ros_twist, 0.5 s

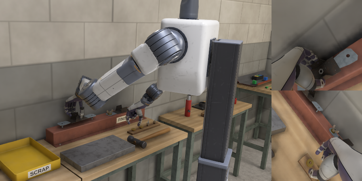R 380 -280 60, 0 0 -100, 100 2 0, 28, tips 15 17 124, 15 76 125, 6 44 75, -10 40 66, -22 39 60. L 633 -96 118, 0 -1 -100, -94 34 0, 46, tips 15 -15 124, 21 -76 125, 4 -77 126, -13 -68 121, -27 -72 109. Base. Camera -238 1145 669, 38 -89 -26, -91 -41 5

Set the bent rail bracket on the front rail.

right_twist: {linear: {x: 0.000, y: 0.000, z: 0.000}, angular: {x: 0.00, y: 0.00, z: 0.00}}
right_gripper: {position: 0.029}
right_thumb: {thumb_x: 0.000, thumb_y: 0.000, thumb_z: 0.000}
right_index: {index_x: 0.000, index_y: 0.000, index_z: 0.000}
right_middle: {middle_x: 0.000, middle_y: 0.000, middle_z: 0.000}
right_ring: {ring_x: 0.000, ring_y: 0.000, ring_z: 0.000}
right_little: {little_x: 0.000, little_y: 0.000, little_z: 0.000}
left_twist: {linear: {x: -0.001, y: -0.001, z: -0.024}, angular: {x: 0.00, y: 0.00, z: -0.02}}
left_gripper: {position: 0.031}
left_thumb: {thumb_x: 0.000, thumb_y: 0.000, thumb_z: 0.000}
left_index: {index_x: 0.000, index_y: 0.000, index_z: 0.000}
left_middle: {middle_x: 0.000, middle_y: 0.000, middle_z: 0.000}
left_ring: {ring_x: 0.000, ring_y: 0.000, ring_z: 0.000}
left_little: {little_x: 0.000, little_y: 0.000, little_z: 0.000}
cmd_vel: {linear: {x: 0.000, y: 0.000}, angular: {z: 0.000}}
